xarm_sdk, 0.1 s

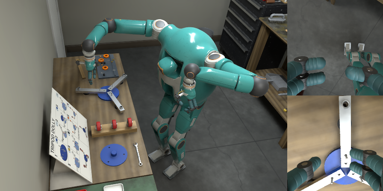R 530 -254 136, 0 1 -100, -61 -79 -1, 43, tips 0 -30 145, 12 30 146, -12 30 147. L 308 303 213, 0 0 -100, 0 -100 0, 26, tips 0 23 129, 12 -21 131, -12 -21 131. Base. Camera 1143 955 1187, -49 -57 -66, -79 61 5
right.set_servo_cartesian([530.2, -254.2, 136.3, -179.7, 0.3, -37.8])
right.set_gripper_position(291)
right.move_thumb(0.0, -30.4, 144.9)
right.move_index(11.5, 29.9, 146.2)
right.move_middle(-11.5, 29.9, 146.5)
left.set_servo_cartesian([308.3, 303.5, 212.7, 179.9, 0.2, 0.0])
left.set_gripper_position(176)
left.move_thumb(0.0, 22.5, 129.4)
left.move_index(11.5, -20.7, 130.6)
left.move_middle(-11.5, -20.7, 130.6)
base.move(0.0, 0.0, 0.0)

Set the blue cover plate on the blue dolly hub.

right.set_servo_cartesian([534.4, -203.1, 140.2, -179.8, 0.4, -37.8])
right.move_thumb(0.0, -30.0, 144.8)
right.move_index(11.5, 30.0, 146.1)
right.move_middle(-11.5, 30.0, 146.5)
left.set_servo_cartesian([308.6, 303.8, 212.4, 179.9, 0.2, 0.0])
left.set_gripper_position(175)
left.move_thumb(0.0, 23.1, 129.0)
left.move_index(11.5, -20.5, 130.1)
left.move_middle(-11.5, -20.5, 130.1)
base.move(-0.2, -0.1, 0.0)
